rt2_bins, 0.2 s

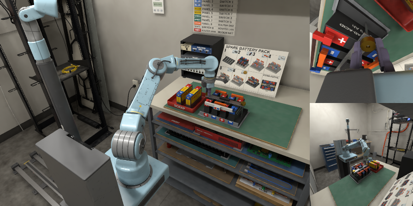R 698 -56 131, 0 0 -100, 70 72 0, 25. Base. Camera -374 -536 836, 64 54 -54, 60 -80 -9

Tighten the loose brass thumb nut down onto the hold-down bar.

0 128 128 128 128 128 127 128 128 128 128
